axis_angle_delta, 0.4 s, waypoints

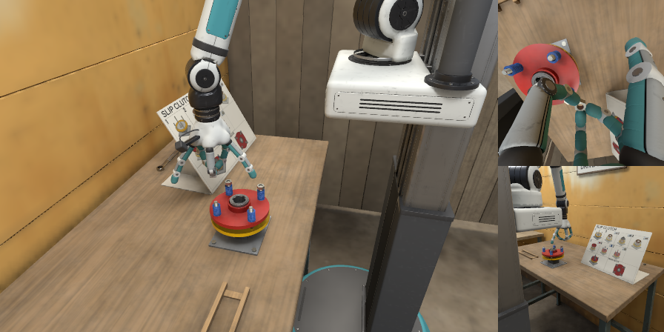R 430 228 161, 0 -1 -100, 35 -94 1, 15, tips 0 -16 133, 97 -31 141, 9 12 132, -9 12 133, -98 -31 140. Base. Camera 115 863 591, 28 -81 -51, -95 -30 -4

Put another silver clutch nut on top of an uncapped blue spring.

position: -2.6 6.5 -1.4; rotation: 0.03 -0.01 -1.00 7.5; gripper: 0.0; thumb: 0.0 0.2 -0.1; index: 0.1 0.0 -0.1; middle: -0.2 -0.2 -0.2; ring: 0.2 -0.2 -0.2; little: -0.1 0.0 0.0
base: 0.0 0.0 0.0
